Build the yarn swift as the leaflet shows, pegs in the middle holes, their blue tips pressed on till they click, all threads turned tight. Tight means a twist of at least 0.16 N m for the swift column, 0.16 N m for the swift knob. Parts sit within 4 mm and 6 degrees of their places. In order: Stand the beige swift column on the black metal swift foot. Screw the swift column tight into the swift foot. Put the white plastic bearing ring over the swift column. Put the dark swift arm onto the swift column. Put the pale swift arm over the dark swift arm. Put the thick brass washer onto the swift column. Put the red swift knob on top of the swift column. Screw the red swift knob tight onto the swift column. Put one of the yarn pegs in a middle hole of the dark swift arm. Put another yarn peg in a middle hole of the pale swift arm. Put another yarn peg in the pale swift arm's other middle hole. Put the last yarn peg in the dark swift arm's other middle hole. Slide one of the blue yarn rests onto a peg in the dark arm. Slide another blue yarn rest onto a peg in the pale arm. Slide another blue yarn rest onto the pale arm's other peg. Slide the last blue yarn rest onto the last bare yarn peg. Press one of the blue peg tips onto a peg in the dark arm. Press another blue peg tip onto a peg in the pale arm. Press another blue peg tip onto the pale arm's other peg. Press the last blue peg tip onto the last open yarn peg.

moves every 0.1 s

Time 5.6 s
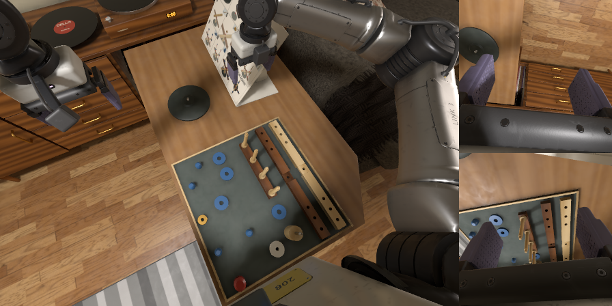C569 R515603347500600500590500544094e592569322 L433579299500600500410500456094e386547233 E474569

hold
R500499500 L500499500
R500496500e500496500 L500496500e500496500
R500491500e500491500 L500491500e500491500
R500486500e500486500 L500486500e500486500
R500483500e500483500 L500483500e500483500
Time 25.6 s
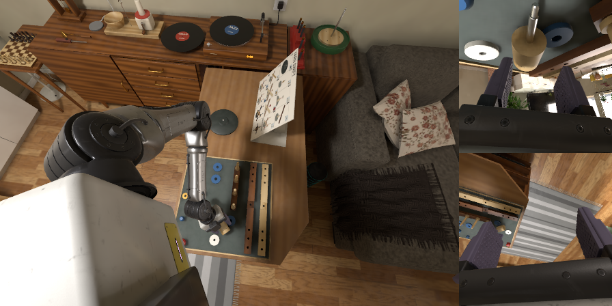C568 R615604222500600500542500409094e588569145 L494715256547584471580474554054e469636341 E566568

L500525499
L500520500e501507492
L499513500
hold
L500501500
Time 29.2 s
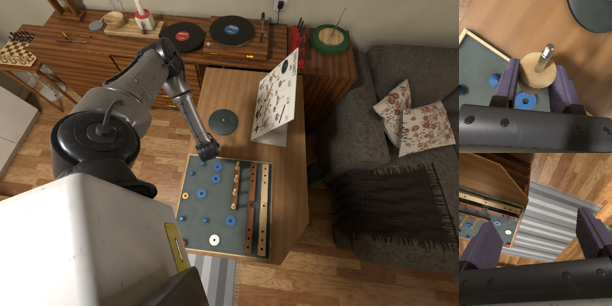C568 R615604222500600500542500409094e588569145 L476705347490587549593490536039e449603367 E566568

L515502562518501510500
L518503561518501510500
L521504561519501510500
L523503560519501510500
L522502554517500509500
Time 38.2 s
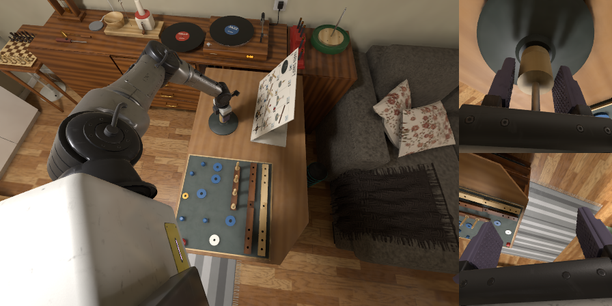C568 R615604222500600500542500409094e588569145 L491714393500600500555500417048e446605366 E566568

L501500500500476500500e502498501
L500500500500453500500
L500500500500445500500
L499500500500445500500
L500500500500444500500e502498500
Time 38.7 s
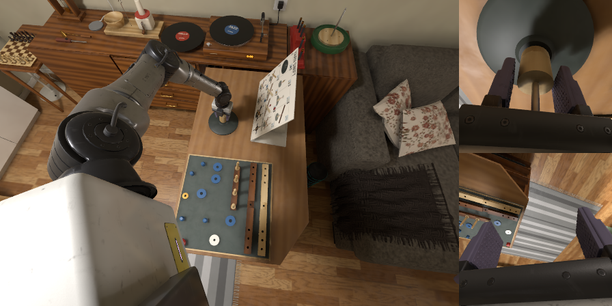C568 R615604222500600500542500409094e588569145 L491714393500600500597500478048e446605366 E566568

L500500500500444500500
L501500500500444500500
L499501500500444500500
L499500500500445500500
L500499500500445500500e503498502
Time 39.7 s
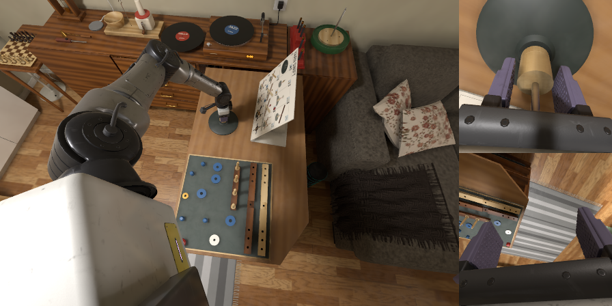C568 R615604222500600500542500409094e588569145 L491714393500600500470500595048e446605366 E566568

L501500500500444500500
L501500500500445500500
L499500500500445500500
L499500500500444499500e501498501
L500500500500444499500
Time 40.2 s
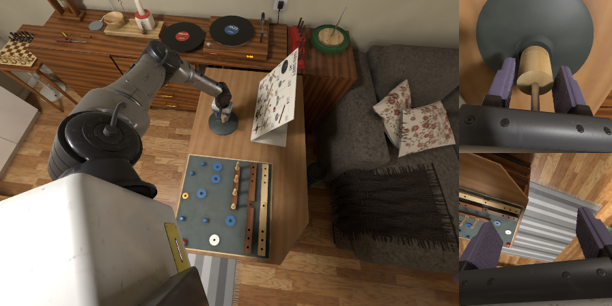C568 R615604222500600500542500409094e588569145 L491714393500600500402500522048e447605366 E566568

L501499500500444500500
L500500499500445500500
L500500500500445500500
L500500500500444500500e501499501
L500500500500444500500
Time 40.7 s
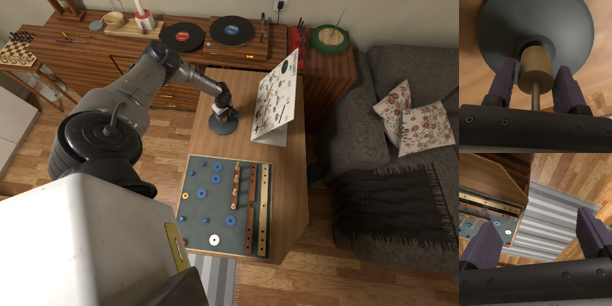C568 R615604222500600500542500409094e588569145 L491714393500600500432500426048e447605366 E566568

L500500500500444500500
L500500500500444500500e501499500
L500500500500448499460
L501500500500468499460
L499500500500489500460
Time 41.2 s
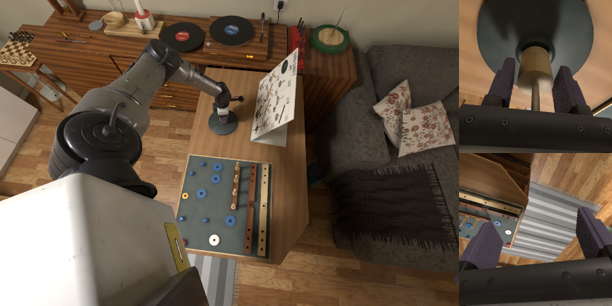C568 R615604222500600500542500409094e588569145 L491714393500600500516500401048e446604366 E566568

hold
L500500500500500500460
L500500500500500500490
L500500500500500500490
L500500500500500500490
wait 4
L500500500500523500500
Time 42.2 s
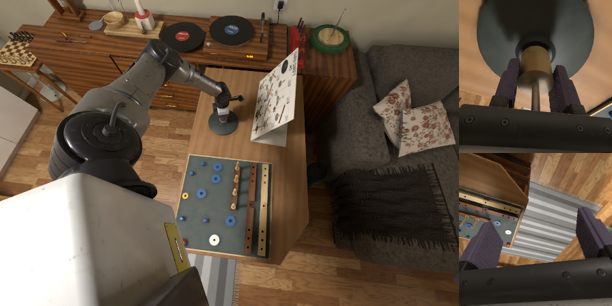C568 R615604222500600500542500409094e588569145 L491714393500600500518500402039e446604366 E566568

L500500500500547500500
L500500500500556500500e502499500
L500500500500556500500
L500500500500556500500
L500500500500555500500
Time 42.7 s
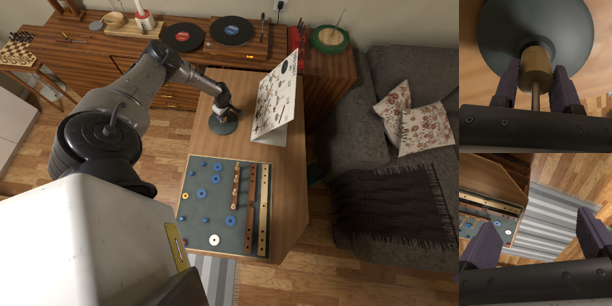C568 R615604222500600500542500409094e588569145 L491714393500600500429500430039e447605366 E566568

L500500500500555500500
L500500500500556500500e502498501
L500500500500556500500
L500500500500556500500
L500500500500556500500
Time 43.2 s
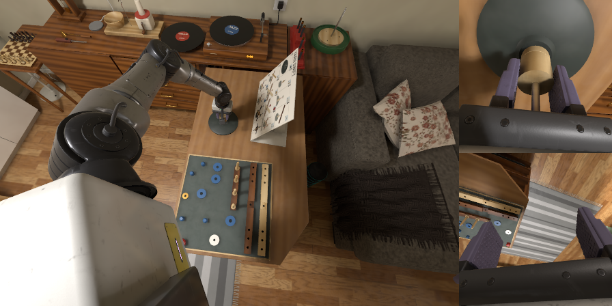C568 R615604222500600500542500409094e588569145 L491714393500600500404500527039e447605366 E566568

L500500500500556500500
L500500500500556500500e501498500
L500500500500556500500
L500500500500556500500
L500500500500556500500
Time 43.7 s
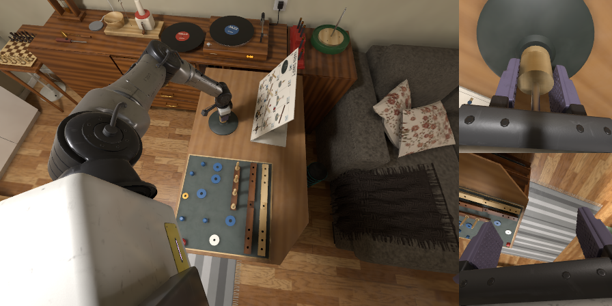C568 R615604222500600500542500409094e588569145 L491714393499600500475500597039e447605366 E566568

L500500500500555500500
L500500500500555500500e501498501
L500500500500556500500
L500500500500556500500
L500500500500556500500
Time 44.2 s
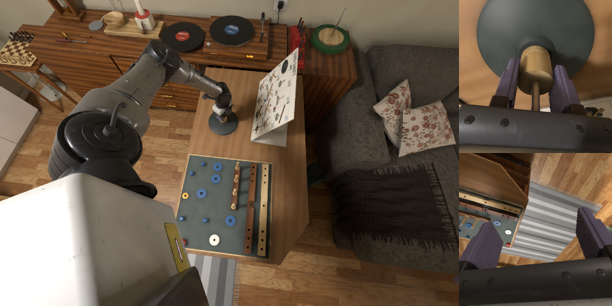C568 R615604222500600500542500409094e588569145 L491714393500600500571500570039e446605366 E566568

L500500500500556500500
L500500500500556500500e501498500
L500500500500556500500
L500500500500556500500
L500500500500556500500
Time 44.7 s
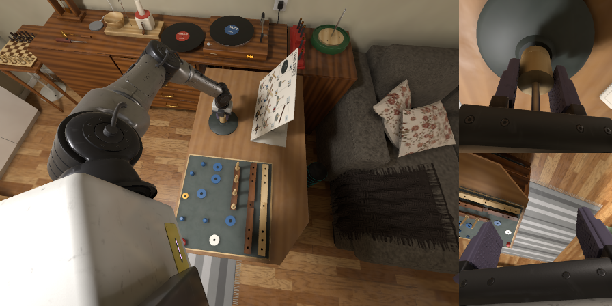C568 R615604222500600500542500409094e588569145 L491714393500600500596500473039e446605366 E566568

L500500500500556500500e501499501
L500500500500552500510
L500500500500533500500
hold
hold
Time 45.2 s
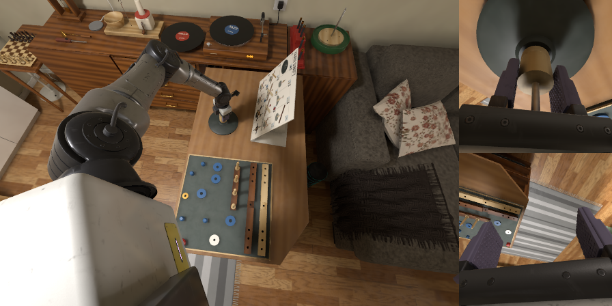C568 R615604222500600500542500409094e588569145 L491714393500600500555500417044e446605366 E566568

hold
hold
hold
hold
L500500500500477500500
L500500500500454500500
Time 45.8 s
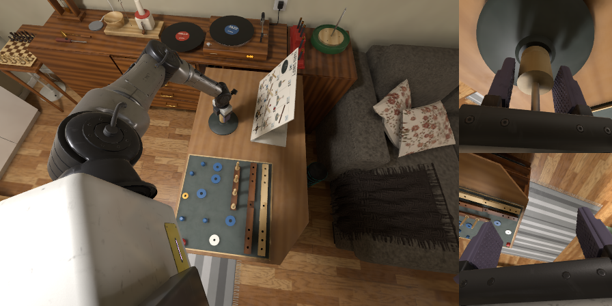C568 R615604222500600500542500409094e588569145 L491714393500600500573500432049e446605366 E566568

L500500500500445500500e502499500
L500500500500444500500
L501500500500444500500
L500500500500445500500
L500500500500445500500e501499501
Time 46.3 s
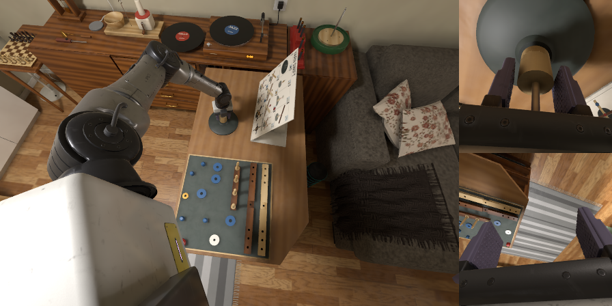C568 R615604222500600500542500409094e588569145 L491715393500600500596500529049e446605366 E566568

L500500500500444500500
L500499500500444500500
L499500500500445500500
L500500500500444500500e502499500
L501500500500444500500
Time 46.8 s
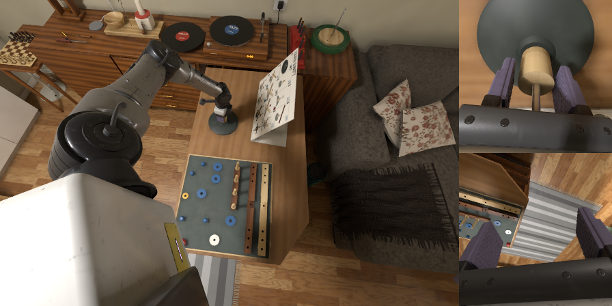C568 R615604222500600500542500409094e588569145 L491714393500600500522500597049e446605366 E566568

L501500500500444499500
L499501500500444500500
L499500500500445500500e501499501
L501499500500445500500
L501499500500444500500
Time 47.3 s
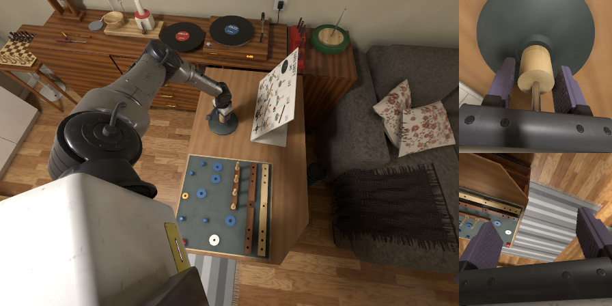C568 R615604222500600500542500409094e588569145 L491714393500600500427500568049e447605366 E566568

L499500500500444500500
L499501500500445500500e502499500
L500500500500444499500
L501499500500444499500
L500500500500445500500
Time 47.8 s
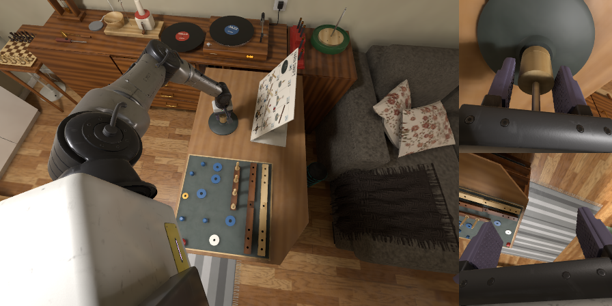C568 R615604222500600500542500409094e588569145 L491714393500600500404500471049e446605366 E566568

L500500500500445500500e502499501
L500500500500444500500
L500500500500444500500
L500500500500445500500
L500500500500445500500e501499500
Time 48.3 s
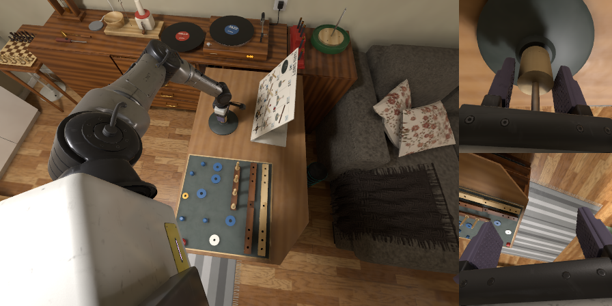C568 R615604222500600500542500409094e588569145 L491714393500600500477500403049e447605366 E566568

L500500500500448500460
L500500500500467500460
L500500500500489500460
L500500500
L500500500500500500460
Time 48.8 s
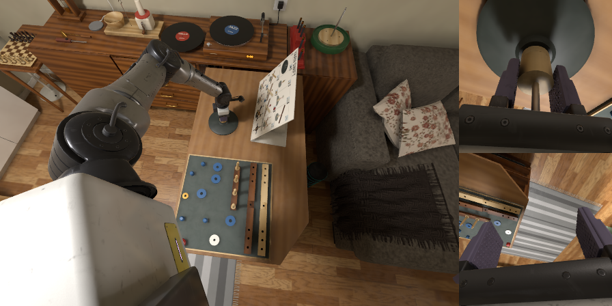C568 R615604222500600500542500409094e588569145 L491714393500600500516500401039e447605366 E566568

hold
hold
hold
L500500500500523500500
L500500500500547500500
L500500500500555500500e501499501
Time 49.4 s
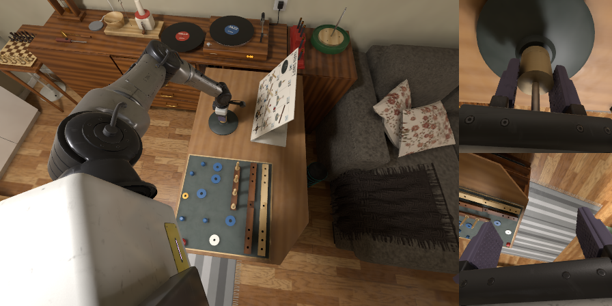C568 R615604222500600500542500409094e588569145 L491714393500600500473500404039e447605366 E566568

L500500500500555500500
L500500500500556500500
L500500500500556500500
L500500500500556500500e501499500
L500500500500556500500
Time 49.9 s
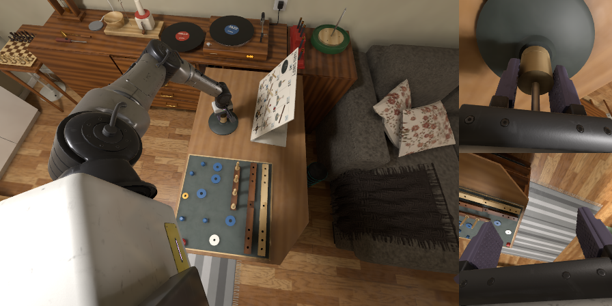C568 R615603222500600500542500409094e588569145 L491714393500600500403500476039e447605366 E566568

L500500500500555500500
L500500500500555500500
L500500500500556500500
L500500500500556500500e502498501
L500500500500556500500
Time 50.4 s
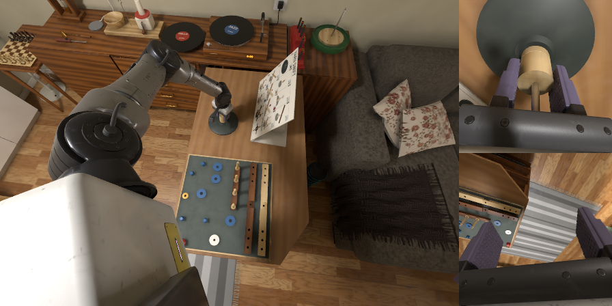C568 R615604222500600500542500409094e588569145 L491714393500600500430500572039e447605366 E566568

L500500500500556500500
L500500500500556500500
L500500500500556500500
L500500500500555500500e502499500
L500500500500555500500
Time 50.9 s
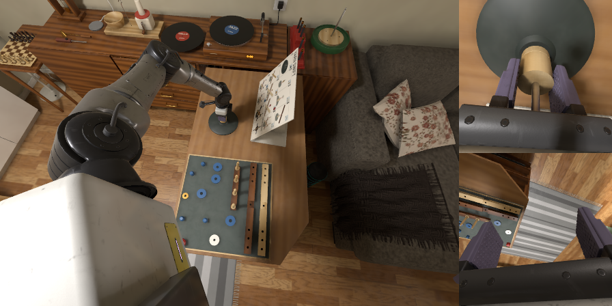C568 R615604222500600500542500409094e588569145 L491715393500600500527500596039e447605366 E566568

L500500500500556500500
L500500500501556500500
L500500500501556500500
L500500500500556500500e501498501
L500500500500555500500
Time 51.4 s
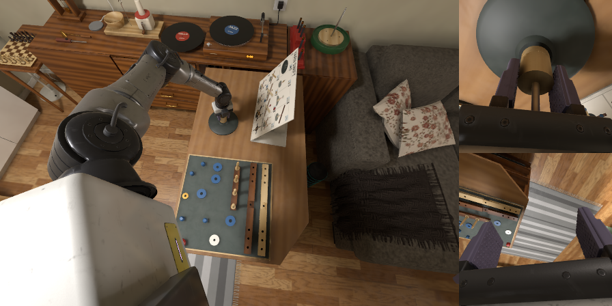C568 R615604222500600500542500409094e588569145 L491715393500600500597500525039e447605366 E566568

L500500500500555500500
L500500500500556500500
L500500500500556500500
L500500500500556500500e503498501
L500500500500552500510
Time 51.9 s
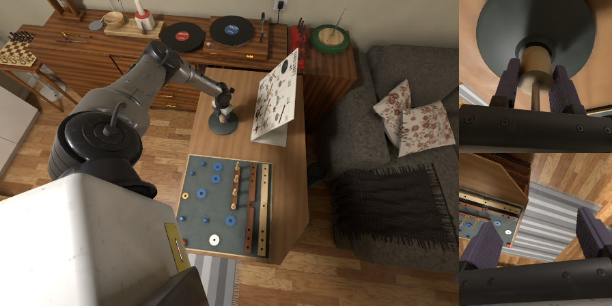C568 R615604222500600500542500409094e588569145 L491715393500600500570500429039e447605366 E566568

L500500500500533500500
hold
hold
L500500500
hold
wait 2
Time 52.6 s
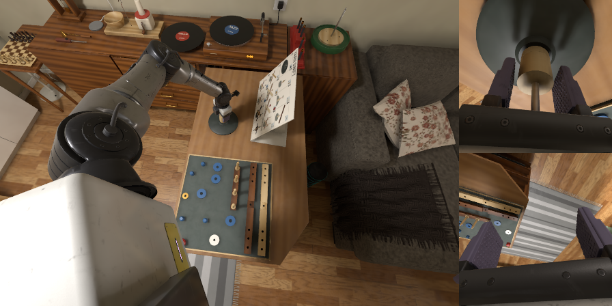C568 R615604222500600500542500409094e588569145 L491715393500600500556500417049e447605366 E566568

L500500500500477500500
L500500500500454500500
L500500500500445500500
L500500500500444500500
L500500500500444500500e502498501
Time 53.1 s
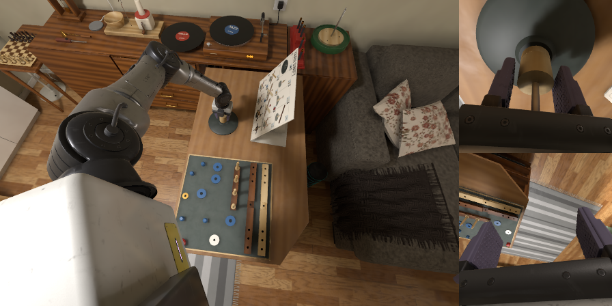C568 R615604222500600500542500409094e588569145 L491715393500600500599500488049e446606366 E566568

L500500500500444500500
L501499501500444500500
L499500500500445500500
L499500500500444500500
L500500500500444500500e502498500
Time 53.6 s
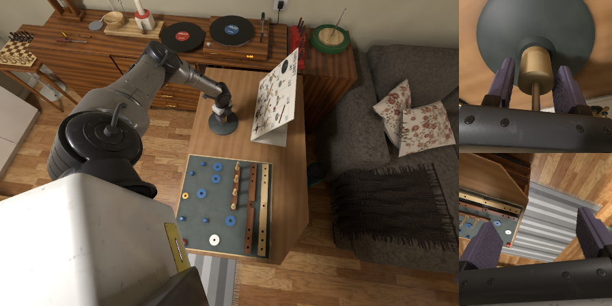C568 R615604222500600500542500409094e588569145 L491714393500600500560500580049e446605366 E566568

L501500500500445500500
L501500500500445500500
L499501499500444500500
L499500500500444500500
L501499500500445500500e502498501
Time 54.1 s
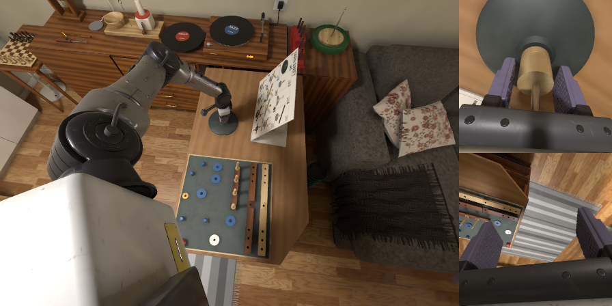C568 R615604222500600500542500409094e588569145 L491715393500600500460500592049e446606366 E566568

L501500500500444500500
L501500500500444500500
L499500500500444500500
L499500500500444500500e501498501
L500500500500445500500
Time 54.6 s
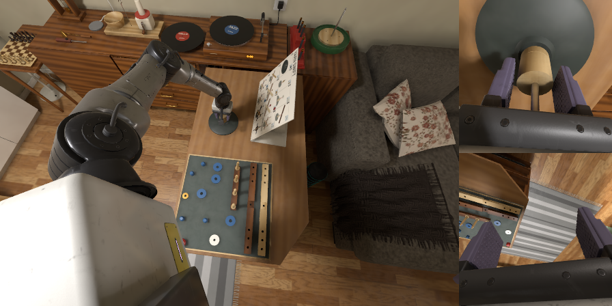C568 R615604222500600500542500409094e588569145 L491715393499600500401499512049e447605366 E566568

L501500500500445500500
L500500500500444499500
L499500500500444499500e501498501
L499500500500444500500
L501499500500445500500
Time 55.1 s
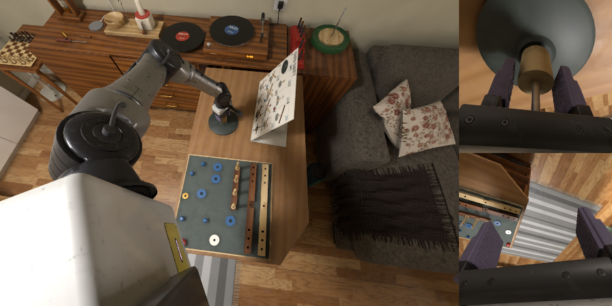C568 R615604222500600500542500409094e588569145 L491715393500600500440500420049e447604366 E566568

L501500499500444500500
L500500500500444500500
L500500500500448500460
L500500500500468500460e502498501
L499500500500489500460
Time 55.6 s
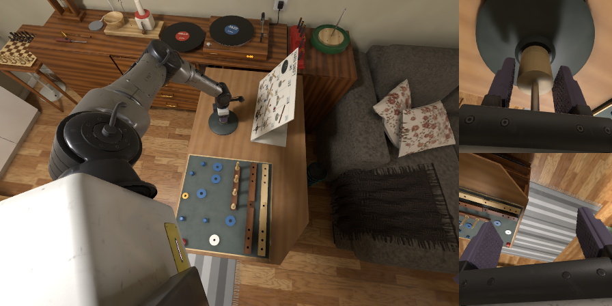C568 R615604222500600500542500409094e588569145 L491715393500600500517500401048e447605366 E566568

hold
L500500500500500500460
L500500500500500500490
L500500500500500500490
L500500500500500500490
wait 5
L500500500500523500500
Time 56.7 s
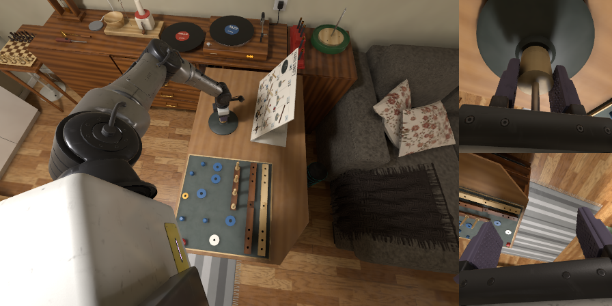C568 R615604222500600500542500409094e588569145 L491714393500600500513500401039e447604366 E566568

L500500500500546500500
L500501500500555500500
L500501500500556500500
L500501500500556500500e502499500
L500501500500556500500
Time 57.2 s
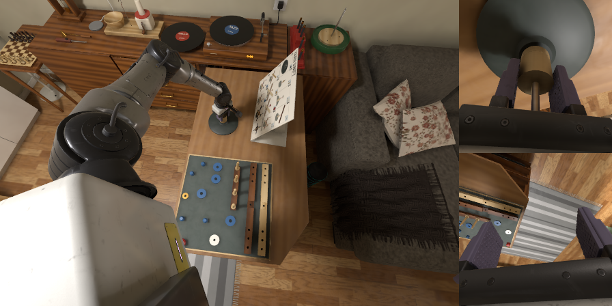C568 R615604222500600500542500409094e588569145 L491714393500600500422500438039e447605366 E566568

L500500500500556500500
L500500500500555500500
L500500500500555500500
L500500500500556500500e503499501
L500500500500556500500
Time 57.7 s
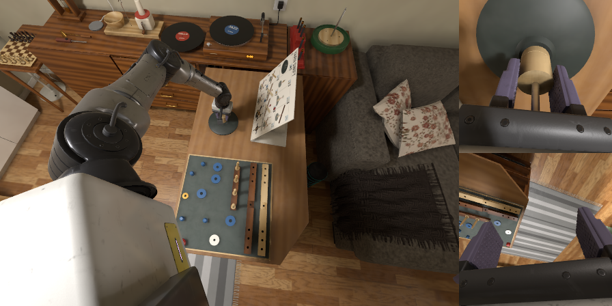C568 R615604222500600500542500409094e588569145 L491715393500600500407500536039e447605366 E566568

L500500500500556500500
L500500500500556500500
L500501500500556500500
L500501500500556500500
L500501500500556500500e502499500
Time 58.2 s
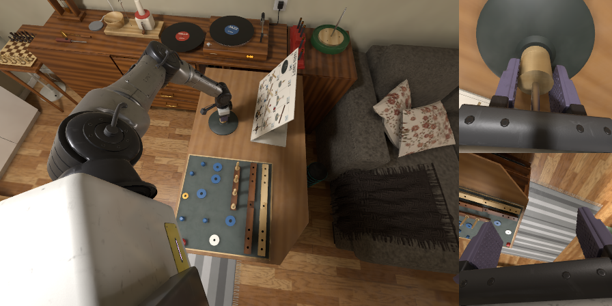C568 R615604222500600500542500409094e588569145 L491715393500600500486500599039e446605366 E566568

L500501500500555500500
L500501500500555500500
L500500500500556500500
L500500500500556500500e501499501
L500500500500556500500
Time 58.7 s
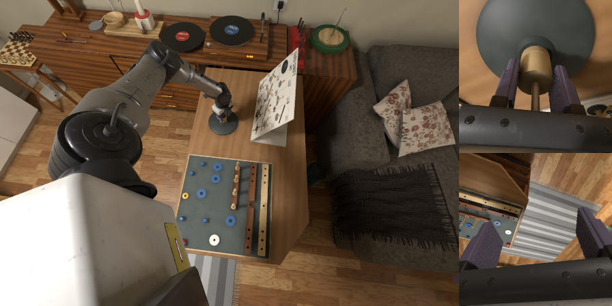C568 R615604222500600500542500409094e588569145 L491715393500600500578500562039e447605366 E566568

L500500500500556500500
L500500500500556500500
L500500500500556500500
L500500500500556500500e502499500
L500500500500555500500
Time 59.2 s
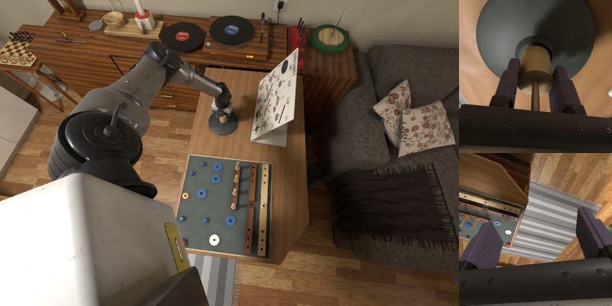C568 R615604222500600500542500409094e588569145 L491715393500600500593500463039e447605366 E566568

L500501500500555500500
L500501500500552500510
L500500500500533500500
L500500500500512500500
hold
